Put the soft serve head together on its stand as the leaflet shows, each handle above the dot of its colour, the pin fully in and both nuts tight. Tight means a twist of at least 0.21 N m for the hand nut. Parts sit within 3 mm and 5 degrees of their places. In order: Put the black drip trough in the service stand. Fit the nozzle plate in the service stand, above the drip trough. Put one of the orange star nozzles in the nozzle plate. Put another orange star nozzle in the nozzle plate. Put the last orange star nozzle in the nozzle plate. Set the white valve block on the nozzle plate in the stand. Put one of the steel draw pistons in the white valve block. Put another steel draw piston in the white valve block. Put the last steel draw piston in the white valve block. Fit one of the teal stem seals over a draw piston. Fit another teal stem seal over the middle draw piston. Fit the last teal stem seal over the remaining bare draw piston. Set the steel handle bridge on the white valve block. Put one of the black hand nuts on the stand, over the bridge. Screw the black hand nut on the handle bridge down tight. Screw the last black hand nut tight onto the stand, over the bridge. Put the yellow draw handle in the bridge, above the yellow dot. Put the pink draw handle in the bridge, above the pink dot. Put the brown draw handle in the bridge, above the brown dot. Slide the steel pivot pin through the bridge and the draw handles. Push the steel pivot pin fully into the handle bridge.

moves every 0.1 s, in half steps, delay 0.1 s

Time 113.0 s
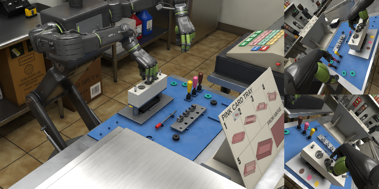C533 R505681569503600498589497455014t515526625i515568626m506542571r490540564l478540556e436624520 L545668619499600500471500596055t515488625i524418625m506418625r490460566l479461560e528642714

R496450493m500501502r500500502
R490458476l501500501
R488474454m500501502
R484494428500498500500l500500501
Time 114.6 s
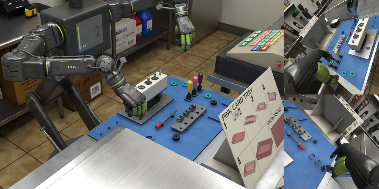C533 R493685504502600500592498461016t515525625i515568626m506544574r490540566l478540559e394634505 L545668619499600500471500596055t515488625i524418625m506418625r490460566l479461560e528642714

R488554454500498500500
R493554477
R496550495
R499538503
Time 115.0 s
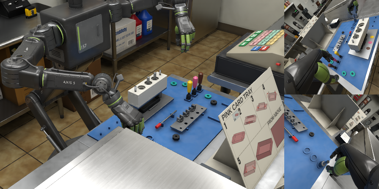C533 R491697495502600501592499462016t515525625i515568626m506544574r490540566l478540559e392640505 L545668619499600500471500596055t515488625i524418625m506418625r490460566l479461560e528642714

R499526503
hold
R499502503
hold
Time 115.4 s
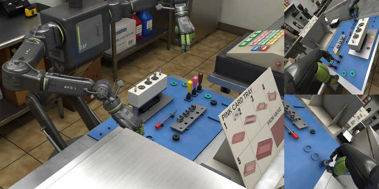C533 R491702495502600501592499462016t515525625i515568626m506544574r490540566l478540559e392642505 L545668619499600500471500596055t515488625i524418625m506418625r490460566l479461560e528642714

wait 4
R501498502
hold
hold
hold
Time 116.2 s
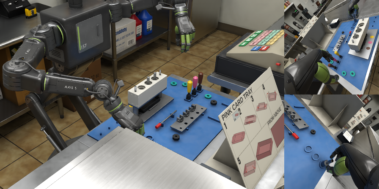C533 R491702495502600501592499462016t515525625i515568626m506544574r490540566l478540559e392642504 L545668619499600500471500596055t515488625i524418625m506418625r490460566l479461560e528642714

R498500501
R500502500t500506500i500494500
R500502500
Rt500505500i500493500
Rt500505500i501493500
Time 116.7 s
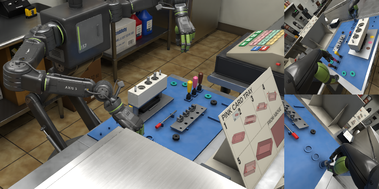C533 R492703495502600501592499462008t515530625i516563626m506544574r490540566l478540559e393643504 L545668619499600500471500596055t515488625i524418625m506418625r490460566l479461560e528642714

Rt500505500i501493500
Rt500505500i501493500
Rt500501500i500496499
Rt500506498i501492497m500500499r500500499
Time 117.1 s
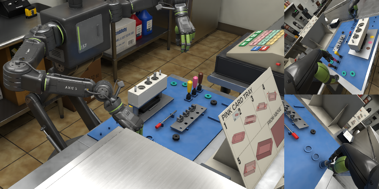C533 R492703495502600501592499462002t515534625i516558627m506544574r490540566l478540559e393643504 L545668619499600500471500596055t515488625i524418625m506418625r490460566l479461560e528642714

Rt501511496i502488495m500500497r500500497l501500498
Rt502517494i502489495
Rm500500497r500500497l501501497
Rt502516495m500500497r500500497
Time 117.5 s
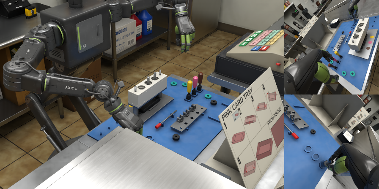C533 R492703495502600501592499462001t515533624i516555626m506544572r490540563l479540557e393643504 L545668619499600500471500596055t515488625i524418625m506418625r490460566l479461560e528642714

R498494501t502513496i502487495m500500497r500500497l500500498
R498480501m500500497r500500497l500500498
R499462504e498482501
R501442516m500500497r500501497l500501498e503472501
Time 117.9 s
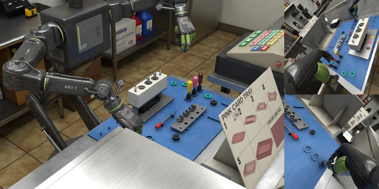C533 R491701495502600501592499462001t515534624i516556626m507544568r490540560l479540554e392642505 L545668619499600500471500596055t515488625i524418625m506418625r490460566l479461560e528642714

R504426532500502500500
R505422555m500500497r500501498l500501498
R508422573500504500500
R509430583499504498500
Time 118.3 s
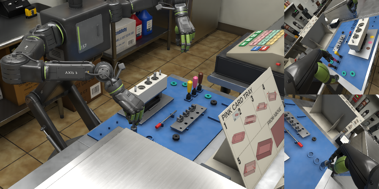C533 R492686504502600500592499461001t515534624i516556626m507544565r490541557l478542552e392636505 L545668619499600500471500596055t515488625i524418625m506418625r490460566l479461560e528642714

R509436589m500501498r500501499l500500499
R510438591500504500500e536460508
R510442591500504500500e539452511
R510444593500504500500r499501499e546458513
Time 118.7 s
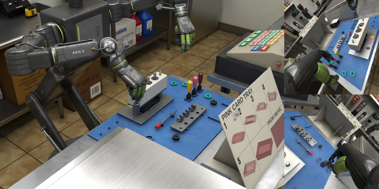C533 R494673523503600500591498458001t515534624i516556626m507545563r490542556l478542551e398629506 L545668619499600500471500596055t515488625i524418625m506418625r490460566l479461560e528642714

R509448596500504500500e551462516
R509452596e555458521
R508460594500502500500e558456526
R508476587500502500500e556464526
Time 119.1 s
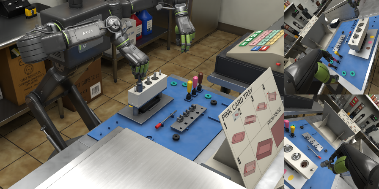C533 R496663544503600499590497456001t515534624i516556626m507545563r490543556l478542551e408620510 L545668619499600500471500596055t515488625i524418625m506418625r490460566l479461560e528642714

R507494575499502498500
R502518554
R500532534
R498534515
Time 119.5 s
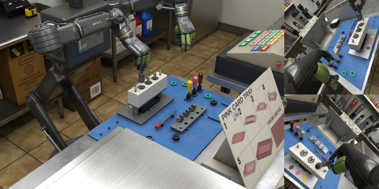C533 R498664559503600498589497455001t515534624i516556626m507545563r490543556l478542551e419614515 L545668619499600500471500596055t515488625i524418625m506418625r490460566l479461560e528642714

R499524504
R498512501500502500500
hold
hold
